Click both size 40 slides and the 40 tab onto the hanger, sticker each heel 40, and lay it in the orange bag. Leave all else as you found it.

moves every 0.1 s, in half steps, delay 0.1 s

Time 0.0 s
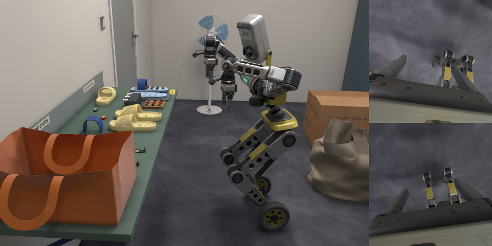C523 R536624713500600500490500600110e543581784 L553639636500600500491500600110e619595607

hold
R500496500 L500496500
R500488500e500488500 L500488500e500488500
R500478500e500476500 L500478500e500476500
R500466500e500466500 L500466500e500466500
R500458500e500460500 L500458500e500460500
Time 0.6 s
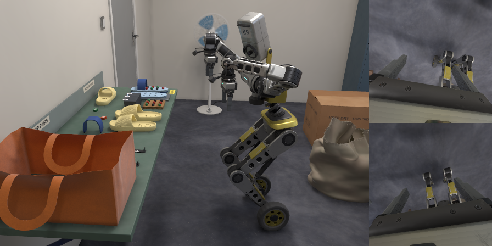C523 R536619713500600500491500600110e543577784 L553635636500600500491500600110e619590608

R500448500e501454498 L500448500e500452503
R500450500e501454498 L500450500e500452503
R500456500e500458500 L500456500e500456500
R500460500e500458500 L500460500e500460500
R500460500e500458500 L500460500e500460500
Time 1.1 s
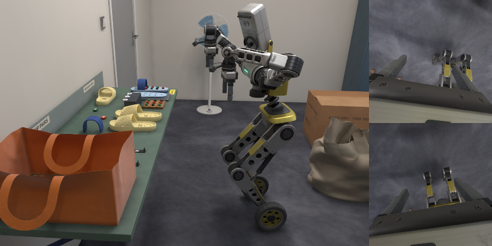C523 R536606713500600500490500600110e544565784 L553622636500600500491500600110e619578608

R500458500e500458500 L500458500e500458500
R500456500e500458500 L500456500e500458500
R500460500e500460500 L500460500e500460500
R500462500e500460500 L500462500e500460500
R500460500e500460500 L500460500e500460500
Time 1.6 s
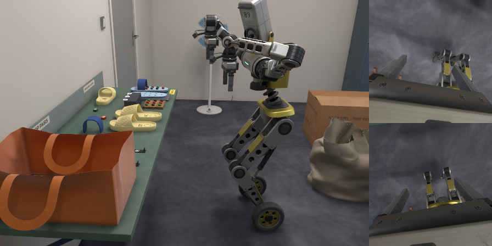C523 R536595713500600500490500600110e544554784 L553611636500600500491500600110e619567608

R500460500e500460500 L500460500e500460500
R500462500e500460500 L500462500e500462500
R500462500e500460500 L500462500e500460500
R500460500e500460500 L500460500e500460500
R500460500e500460500 L500460500e500460500
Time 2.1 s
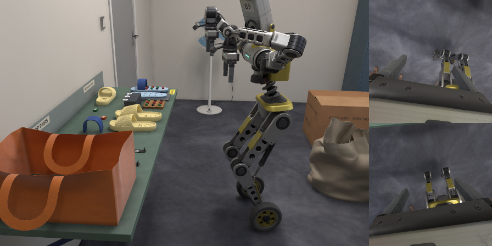C523 R536584713500600500490500600110e544543784 L553600636500600500491500600110e619556608

R500462500e499462502 L500462500e500462500
R500470500e497464500 L500470500e500466497
R500480500e496470502 L500480500e498474496
hold
R500498500 L500498500
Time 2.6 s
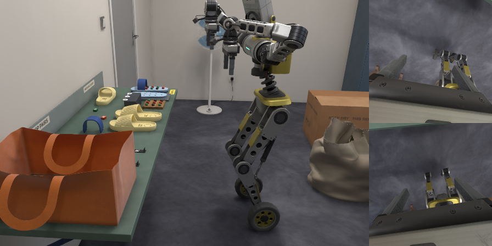C523 R536577713500600500490500600110e543534784 L553593636500600500491500600110e619548607

hold
hold
hold
E499501
E484509
E456524
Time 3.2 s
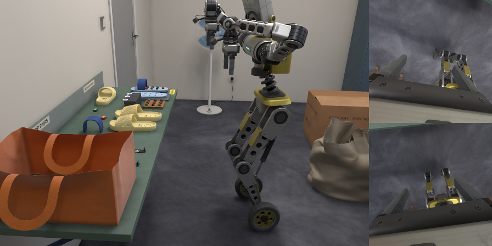C523 R536577713500600500490500600110e543535784 L553593636500600500491500600110e619548607

E422542
E396556
E385562
E394557
E421542
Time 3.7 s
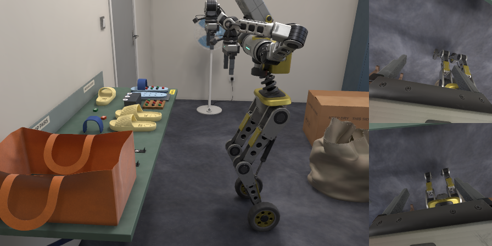C523 R536577713500600500490500600110e543535784 L553593636500600500491500600110e619548607

hold
hold
hold
hold
hold
hold
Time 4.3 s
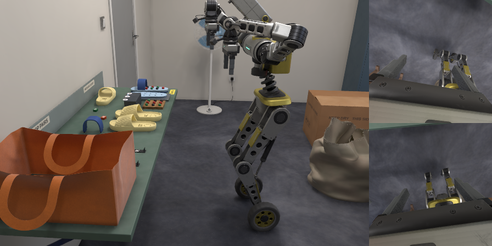C523 R536577713500600500490500600110e543535784 L553593636500600500491500600110e619548607

hold
B501500502
B505500509
B510500521
B516500533
L500502498 B522501543
R500500498 B527502552
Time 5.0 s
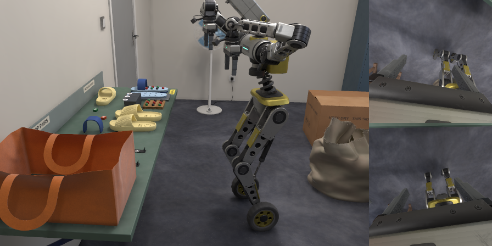C523 R532577705500600500481500598110e532535776 L556593630500600500481500598110e624548607

L500500498 B531502561
B534502568
R500500498 B536502573
B538503576
B539503578
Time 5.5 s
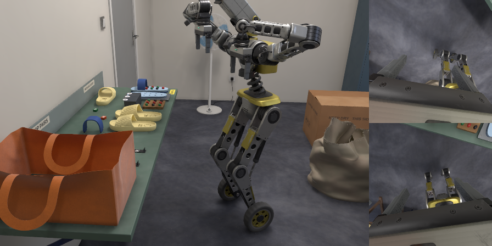C523 R523577679500600500457500590110e506535747 L566593613500600500457500590110e637549608

B539503578
L502500501 B538503577
L502500501 B536502573
B533502567
B530502560
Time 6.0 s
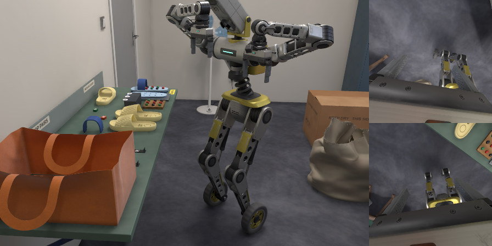C523 R522577649500600500433500575110e486535710 L581593598500600500433500575110e651549613

B526502553
L500500500 B521501543
B516500532
L499498502 B511500521
R497500503 B505500510
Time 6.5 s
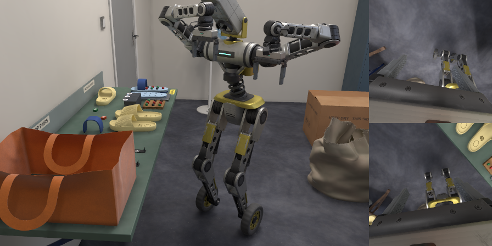C523 R524577633500600500423500564110e480535689 L591593591500600500423500564110e658548617

hold
L499500501
hold
hold
hold
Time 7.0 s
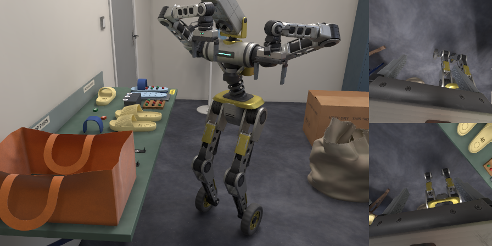C523 R524577633500600500423500564110e479535689 L591593591500600500423500564110e658548617

hold
R482516511500506500500
R459536522500514500500
R435554533500520500500
R423564540500526500500
R419570545500528500500e436530564
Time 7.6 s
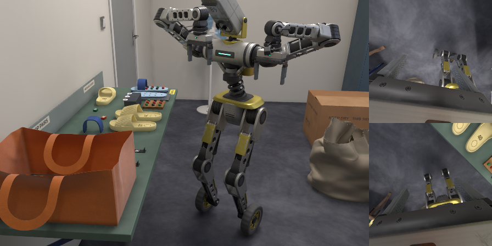C523 R514586639500600500431500572110e468540697 L591593591500600500423500564110e658548617

R416572545500528500500e444530568
R416572545500528500500
R414572546500528500500
R414570546501528501500
R416570545501528501500
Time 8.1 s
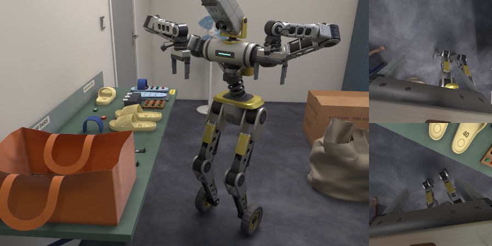C523 R491606651500600499452501588110e454550716 L591593591500600500423500564110e658548617

R416572545500528500500e472542569
R416572545500528500500e478540569
R417572546500528500500e483542566
R416572545500528500500
R416572545501528501500
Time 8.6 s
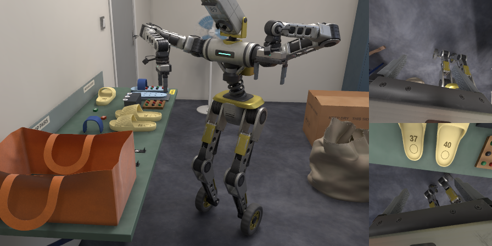C523 R469626664501600500477500597110e448562734 L591593591500600500423500564110e658548617

R416570545501528501500
R419570545500528500500
R424570542500526500500
R443560529500518503500
R465546517500512503500
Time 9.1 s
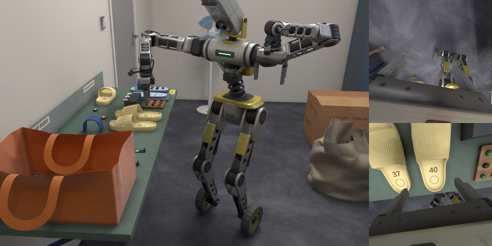C523 R447645675501600500502500600110e448572745 L591593591500600500423500564110e658548617

R485526508
hold
hold
hold
hold
R501528499e498500490
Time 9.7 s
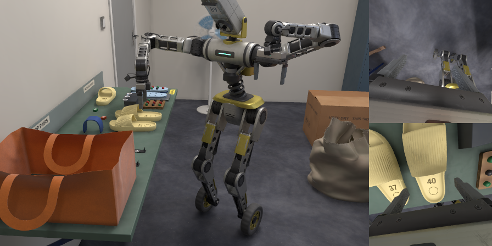C523 R444650677500600500506500600110e448574746 L591593591500600500423500564110e658548617

R504556498
R503566500
R501562501499500499500
R500556500
R500548500500500500460
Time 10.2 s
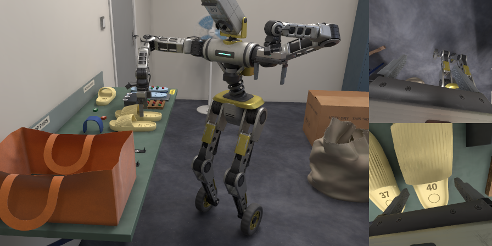C523 R445664677500600500505500600110e447578741 L591593591500600500423500564110e658548617

R500530500500500500460
R500510500500500500460
R501502499499500501490
R500496500500500500490
R500470500499500499490
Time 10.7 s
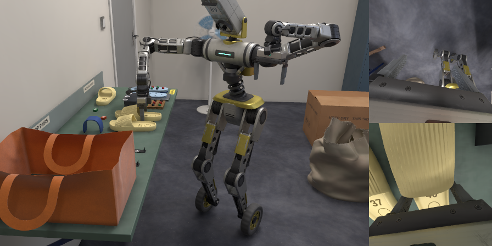C523 R445669677500600500505500600083e446579740 L591593591500600500423500564110e658548617

R499436499499500499490
R500404500500500500490e507464528
R500388500501500501490
R500400500500500500490
R500428500500500500490
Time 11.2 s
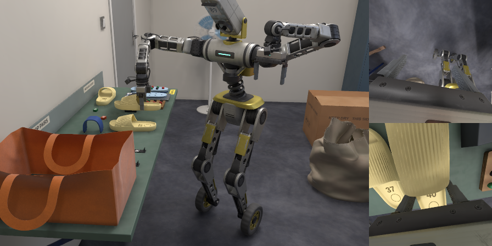C523 R445647677500600500506500600068e448572747 L591593591500600500423500564110e657548617

R500462500500500500490
R500488500500500500490
R500498500500500500490
R500500500500500500490
R500500500501500501490
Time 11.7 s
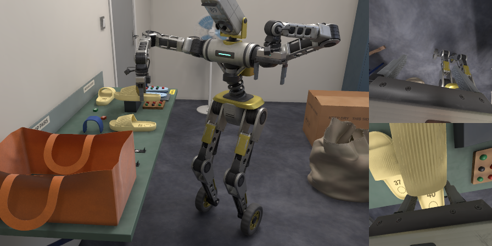C523 R445641677501600499506501600061e448571748 L591593591500600500423500564110e657548617

R500500500501500501490 B506500502
B517500505
B531500508
B542500511
B551501514
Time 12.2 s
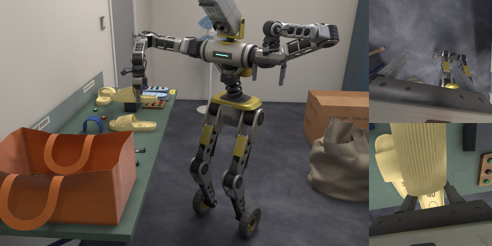C523 R438641665500600500503500600060e440571736 L586593583500600500421500562110e652548610

B558501516
B563501517
B564501518
B563501518
B560501516
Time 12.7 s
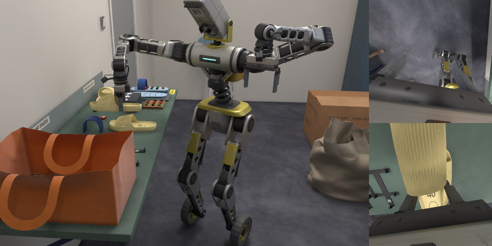C523 R420641630500600500497500600060e418571700 L573593557500600500418500557110e638548589

B554501515
B546501513
B535500510
B524500506
B511500503
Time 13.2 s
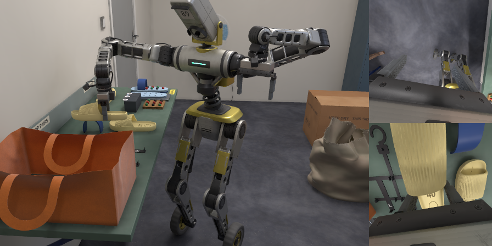C523 R409641605500600500492500600060e404571676 L565593539500600500415500553110e628548574

R501498502
hold
hold
hold
hold
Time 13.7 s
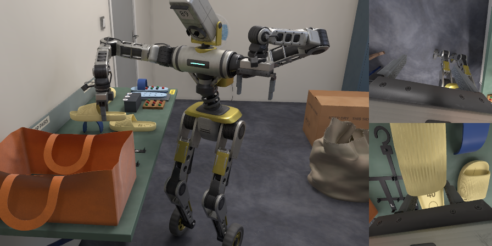C523 R409641605500600500492500600060e404571675 L566593539500600500415500553110e628548574

hold
R509500474500502500500
R520500444500504500500
R532502413500504500500
R537502395499506498500
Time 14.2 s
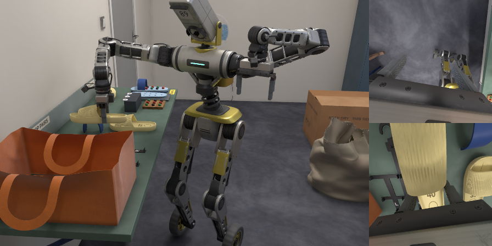C523 R413641594501600500495500600060e404569663 L566593539500600500415500553110e628548574

R541502384499506498500
R543502383499506498500e531496382
R543504383499508498500e541502384
R540510386499508498500e549510391
R534534398500506500500e553530401
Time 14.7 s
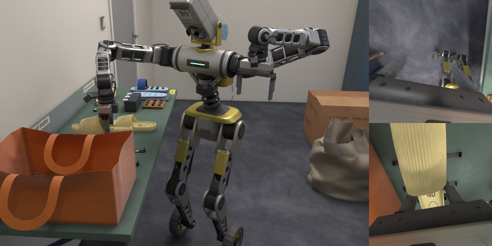C523 R425643563503600500501500600060e413570632 L566593539500600500415500553110e628548574

R527556417498504501500e548546420
R516564450e533544452
R505556481e516532476
R499534498e503518495
Re498506501
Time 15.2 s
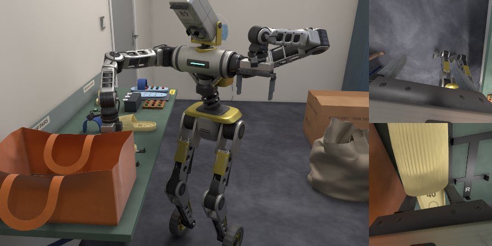C523 R429657551503600500503500600067e421579619 L565593539500600500415500553110e628548574

R497498500500502500490
R497498500500500500490
R500500500500500500490
R500500500500500500490
R500498500500500500490
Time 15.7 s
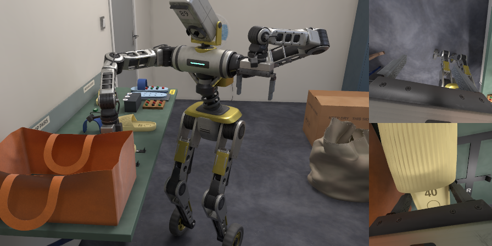C523 R429657551503600500504500600086e421580619 L566593539500600500415500553110e628548574

R500498500500500500490
R500498500500500500490
R498500501500500500490
R498512501501502502490
R501532502500502503490
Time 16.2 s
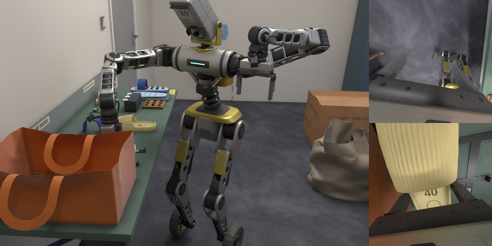C523 R429657551503600500504500600091e421580619 L566593539500600500415500553110e628548574

R504542502500502503500
R504540502
R504534502
R506530500498500501500
R503526500
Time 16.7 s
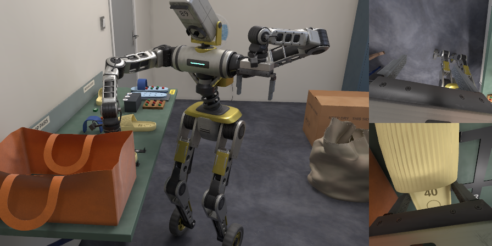C523 R430667551501600499505500600092e422585618 L566593539500600500415500553110e628548574

R503526500
R501534502
R501542502
R501546502
hold
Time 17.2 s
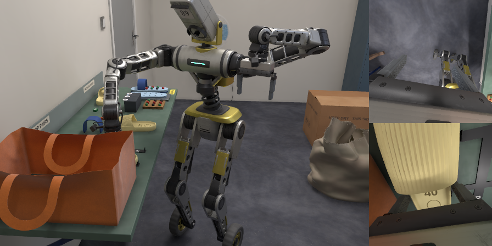C523 R430668551500600501506499600092e423586617 L566593540500600500415500553110e628548574

R501538502
R501522502
R503506500
R503492500
R503484500
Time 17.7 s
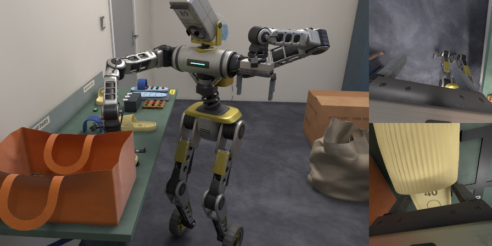C523 R430668551501600500505500600092e423586618 L565593539500600500415500553110e628548574

R500486500499500498500
hold
hold
R500510500
R500520500500500500512
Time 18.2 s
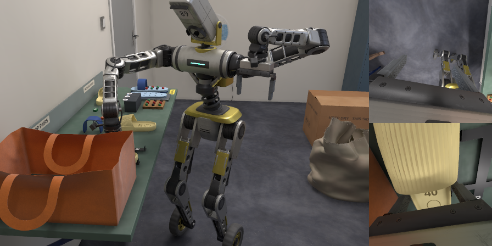C523 R430667551502600500505500600092e422585618 L566593539500600500415500553110e628548574

R500516500
hold
R500502500
R500496500
R500472500e497476500
R498442501
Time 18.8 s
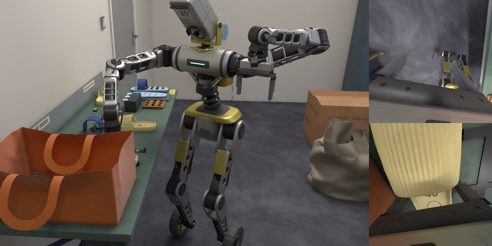C523 R430668551502600500505500600104e422584618 L566593539500600500415500553110e628548574

R494414515500504500500
R490402537500508500506
R480422569500516500500
R472456600500522500500
R466484615502526499500
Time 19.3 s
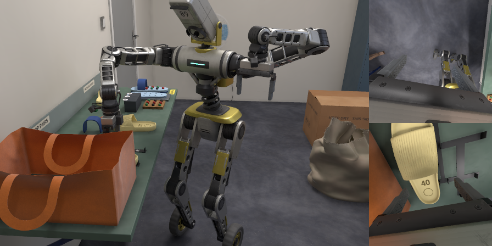C523 R427647562501600499514501599110e412571634 L566593539500600500415500553110e628548574

R465496621502526499500
R466502621503526500500
R466502621503528500500e475496620
R465502623503528500500e485506625
R467502622502526499500e496514629
